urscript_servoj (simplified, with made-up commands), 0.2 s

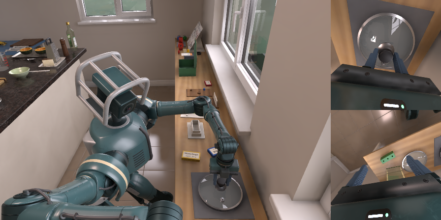R joints 8 127 3 94 128 -98 5, 339 -466 277, 0 0 -100, 0 100 0, 110. L joints 97 11 -92 82 97 -91 -12, 468 -10 77, -1 0 -100, 99 11 -1, 42. Torso joints 246. Base. Camera 402 -674 859, -20 82 -54, 98 22 -4
right: servoj([0.1401, 2.2207, 0.0528, 1.6343, 2.2344, -1.7135, 0.0828])
right: rq_move(0)
left: servoj([1.6978, 0.1875, -1.5991, 1.4395, 1.6999, -1.5890, -0.2118])
left: rq_move(157)
set_torso([0.246])
set_base([0.000, 0.000, 0.0000])

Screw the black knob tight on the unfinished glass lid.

right: servoj([0.1404, 2.2202, 0.0523, 1.6351, 2.2340, -1.7130, 0.0831])
left: servoj([1.6914, 0.1889, -1.5911, 1.4414, 1.6897, -1.5963, -0.6205])
left: rq_move(199)
